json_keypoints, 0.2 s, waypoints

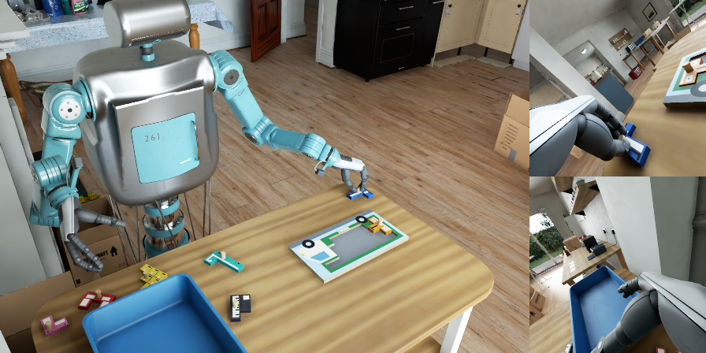R 465 -283 1023, 53 67 -52, 66 -71 -23, 96, tips 15 -12 123, 21 106 124, 4 106 125. L 408 545 832, 17 26 -95, -48 -82 -32, 8, tips 15 -33 125, 21 -56 126, 4 -55 126. Base. Camera 1310 -431 1706, -70 47 -54, 55 83 0
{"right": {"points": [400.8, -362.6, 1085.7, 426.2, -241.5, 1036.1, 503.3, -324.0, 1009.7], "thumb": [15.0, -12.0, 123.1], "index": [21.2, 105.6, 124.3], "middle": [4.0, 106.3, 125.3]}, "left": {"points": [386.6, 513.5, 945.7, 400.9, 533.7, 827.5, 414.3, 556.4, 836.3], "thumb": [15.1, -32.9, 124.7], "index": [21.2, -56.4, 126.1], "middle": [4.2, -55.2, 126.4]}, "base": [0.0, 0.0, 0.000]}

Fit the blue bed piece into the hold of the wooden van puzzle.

{"right": {"points": [400.9, -362.5, 1085.6, 426.2, -241.4, 1036.1, 503.4, -323.9, 1009.6]}, "left": {"points": [386.6, 513.4, 945.3, 402.7, 536.8, 828.3, 412.4, 553.1, 834.6], "thumb": [16.1, -39.9, 122.6], "index": [21.2, -52.4, 124.1], "middle": [4.3, -53.4, 124.4]}}
